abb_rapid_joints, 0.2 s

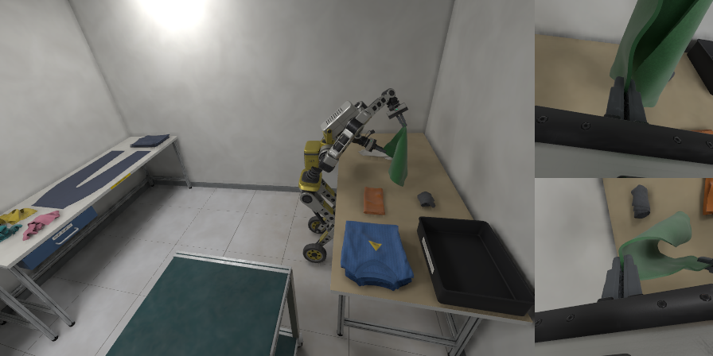R joints 149 -1 -118 47 -63 101 -52, 502 -79 1258, 49 -29 -82, -86 -4 -50, 3. L joints 135 14 -106 129 -125 79 115, 419 -22 1049, 90 -18 -40, -20 -98 0, 3. Torso joints 299. Base. Camera 148 -1687 1913, -29 79 -54, 96 26 -13
T_ROB_R: MoveAbsJ [148.8,-1.3,-118.4,47.1,-63.2,101.1,-52.4], vmax, fine, tool0;
T_ROB_R: g_MoveTo 2.8;
T_ROB_L: MoveAbsJ [134.6,13.9,-106.1,129.3,-124.7,78.7,114.9], vmax, fine, tool0;
T_ROB_L: g_MoveTo 2.9;
Set_torso [298.6];
Set_base [0.0,0.0,0.0];

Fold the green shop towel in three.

T_ROB_R: MoveAbsJ [149.1,-0.5,-117.6,47.0,-62.2,101.7,-52.6], vmax, fine, tool0;
T_ROB_R: g_MoveTo 1.6;
T_ROB_L: MoveAbsJ [136.6,20.1,-105.1,132.0,-121.6,73.2,109.1], vmax, fine, tool0;
T_ROB_L: g_MoveTo 1.5;
Set_base [-0.1,-0.1,0.0];
